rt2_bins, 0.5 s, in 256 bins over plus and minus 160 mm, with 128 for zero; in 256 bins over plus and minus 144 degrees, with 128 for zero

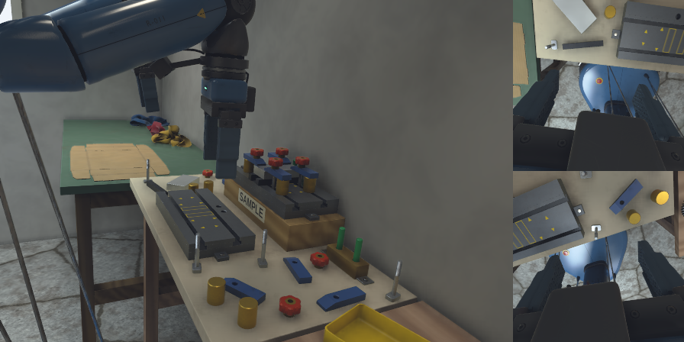R 352 -191 905, 0 0 -100, -17 -98 0, 94. L 326 190 945, 17 -2 -99, -9 -100 0, 94. Base. Camera 142 -701 1046, 46 85 -27, 89 -45 8

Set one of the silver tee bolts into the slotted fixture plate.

0 128 128 128 128 128 128 0 128 128 128 128 128 128 0 134 130 128
